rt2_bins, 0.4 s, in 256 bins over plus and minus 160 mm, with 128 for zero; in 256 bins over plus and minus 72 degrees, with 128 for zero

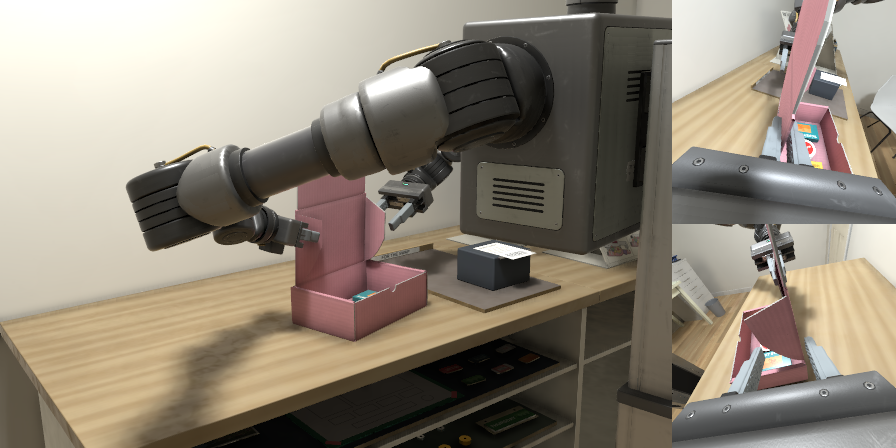R 576 -177 159, -4 90 -44, 100 4 0, 56. L 579 30 168, 8 -94 -34, -100 -6 -6, 9. Base. Camera -383 914 492, 69 -69 -23, -71 -70 -3

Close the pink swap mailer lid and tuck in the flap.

0 129 136 189 113 122 127 124 101 127 119 130 88 127 255 128 128 128
